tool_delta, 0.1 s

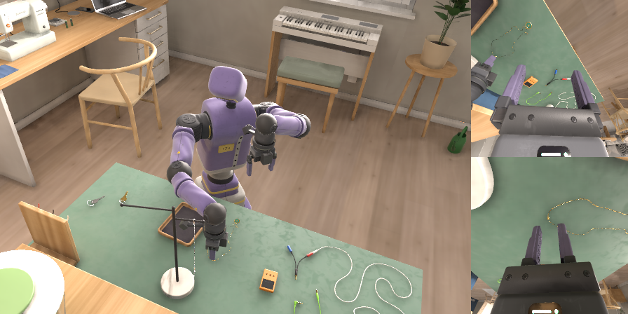R -7 997 748, 0 100 1, 15 -1 99, 23. L 131 811 941, 0 100 0, 93 0 38, 68. Camera 1819, 4 63 78, 100 -6 0

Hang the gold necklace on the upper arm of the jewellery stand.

R497496506501500500500 L500500500500500500500
